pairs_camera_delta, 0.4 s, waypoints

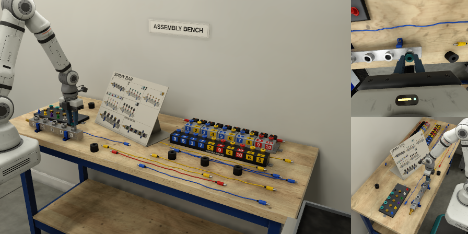R -495 25 1652, -2 93 37, 88 19 -44, 24. Base. Camera 741, 1 -93 -38

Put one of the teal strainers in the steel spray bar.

position x=+0 y=+10 z=+4 rotation rx=+0.1 ry=+0.0 rz=+0.0 grip=+11 | base forward=+0 left=+0 turn_left=+0.0
